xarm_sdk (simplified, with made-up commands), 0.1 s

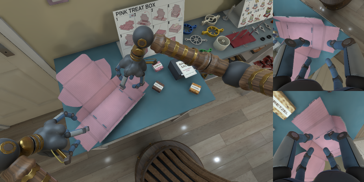R 646 -157 87, 2 31 -95, -26 92 30, 60, tips 0 -39 179, 40 0 179, 0 40 179, -39 0 179. L 626 192 110, 2 -42 -91, -80 53 -27, 86, tips 0 53 179, 53 0 179, 0 -53 179, -53 0 179. Base. Camera 388 53 763, 26 -28 -93, -71 -71 2
right.set_servo_cartesian([646.3, -156.6, 87.2, 162.6, 6.0, -165.8])
right.set_gripper_position(259)
right.move_thumb(0.0, -39.4, 179.0)
right.move_index(39.8, 0.2, 178.9)
right.move_middle(0.0, 39.7, 178.7)
right.move_ring(-39.2, 0.3, 179.0)
left.set_servo_cartesian([625.9, 191.9, 109.6, -163.4, -19.2, -129.2])
left.set_gripper_position(374)
left.move_thumb(0.0, 52.8, 178.8)
left.move_index(52.8, -0.3, 178.7)
left.move_middle(-0.1, -52.9, 179.1)
left.move_ring(-52.8, 0.0, 179.2)
base.move(0.0, 0.0, 0.0)

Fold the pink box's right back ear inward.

right.set_servo_cartesian([675.3, -194.7, 69.6, 157.0, 1.4, -174.2])
right.set_gripper_position(260)
right.move_thumb(0.0, -39.6, 179.0)
right.move_index(40.4, -0.2, 178.8)
right.move_middle(0.2, 40.1, 179.3)
right.move_ring(-39.4, 0.3, 178.9)
left.set_servo_cartesian([620.7, 153.5, 106.1, -169.2, -12.1, -130.7])
left.set_gripper_position(375)
left.move_thumb(0.0, 52.9, 178.8)
left.move_index(52.1, -0.3, 178.7)
left.move_middle(-0.1, -52.2, 179.1)
left.move_ring(-52.0, -0.1, 179.2)
base.move(-0.1, 0.0, 0.0)
